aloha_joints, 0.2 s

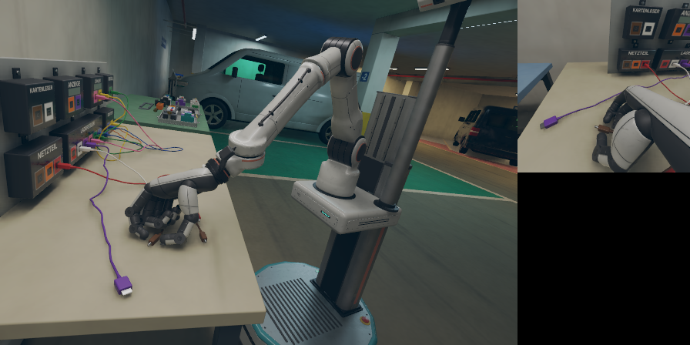R joints -18 31 104 -97 18 149, 772 200 849, 34 42 -84, 78 -62 0, 12, tips 24 43 155, 24 91 157, 9 61 105, -14 58 92, -31 56 82. Torso joints 448. Base. Camera 868 712 1210, -50 -81 -31, -86 47 18
[-0.308, 0.541, 1.814, -1.694, 0.310, 2.602, 0.09, 0.024, 0.043, 0.155, 0.024, 0.091, 0.157, 0.009, 0.061, 0.105, -0.014, 0.058, 0.092, -0.031, 0.056, 0.082, 0.448, 0.000, 0.000, 0.000]

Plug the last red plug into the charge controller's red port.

[-0.307, 0.533, 1.813, -1.666, 0.309, 2.572, 0.08, 0.024, 0.044, 0.155, 0.024, 0.090, 0.157, 0.009, 0.061, 0.105, -0.014, 0.058, 0.093, -0.030, 0.055, 0.083, 0.448, 0.000, 0.000, 0.000]
